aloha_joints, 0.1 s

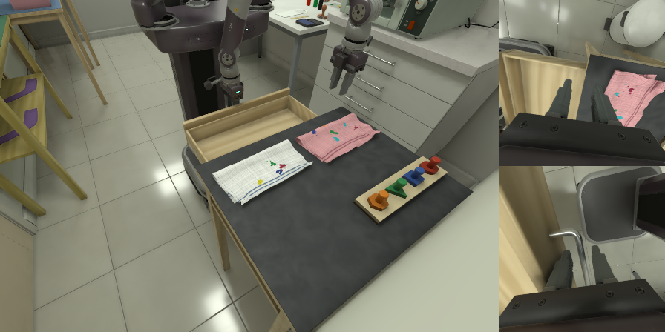R joints -51 38 57 98 0 -15 -39, 205 -9 700, 2 2 -100, -100 -1 -2, 34. L joints 8 30 38 77 1 37 -99, 480 249 862, -1 -1 -100, 100 -1 -1, 35. Torso joints 695. Base. Camera 922 -390 1256, -56 37 -74, 53 85 2
[0.144, 0.518, 0.655, 1.341, 0.013, 0.639, -1.732, 0.37, -0.897, 0.660, 0.996, 1.718, 0.008, -0.258, -0.688, 0.36, 0.695, 0.000, 0.000, 0.000]

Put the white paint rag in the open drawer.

[0.114, 0.523, 0.653, 1.337, 0.013, 0.639, -1.702, 0.37, -0.896, 0.585, 0.974, 1.782, 0.011, -0.209, -0.692, 0.36, 0.695, 0.000, 0.000, 0.000]
